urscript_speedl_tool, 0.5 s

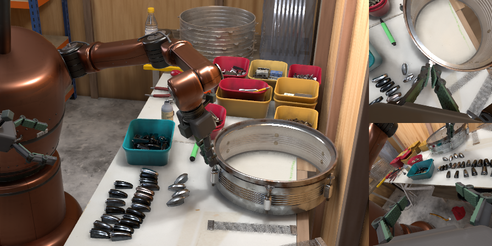R -392 792 1349, 77 48 42, 35 23 -91, 138. L 77 819 1312, 28 94 20, 59 0 -81, 7. Camera 941, 0 47 88, 100 0 0

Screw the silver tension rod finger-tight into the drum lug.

speedl(in_tool([0.000, 0.000, 0.000, 0.00, 0.00, 0.00]), a=5) # right
rq_move(0) # right
speedl(in_tool([0.011, -0.024, 0.003, -0.60, -0.02, 1.67]), a=5) # left
rq_move(255) # left
